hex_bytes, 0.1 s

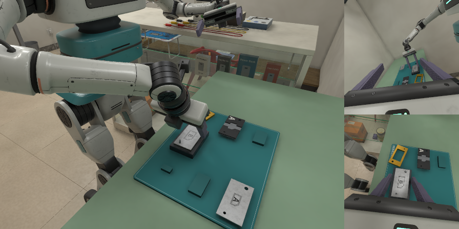R 54 401 476, 27 84 47, 86 1 -51, 69. L 158 188 774, -24 7 -97, -91 34 25, 128. Base. Camera 457, 0 59 81, 100 1 0

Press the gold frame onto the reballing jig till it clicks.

8A77DB80C7D2802845703800800800800800800000800800800
